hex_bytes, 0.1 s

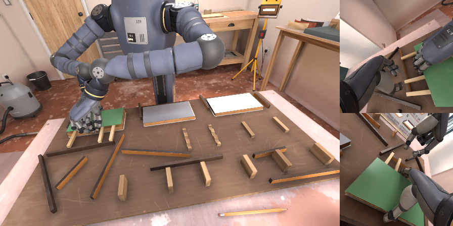R -351 448 528, 0 100 0, 14 0 -99, 96, tips 15 -25 116, 21 118 117, 4 119 118, -12 119 114, -29 116 93. L -308 372 403, 0 100 0, 92 -1 40, 27, tips 15 -23 124, 23 -65 125, 6 -66 125, -10 -40 65, -21 -39 59. Base. Camera 482, -4 63 78, 100 6 0

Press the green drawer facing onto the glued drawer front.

80080080080080080000080080080080080080080080080080080080080080080083872E8457F880089CC6E8007E780180080080080080F7F88037FA7E77FC8017F0800800800
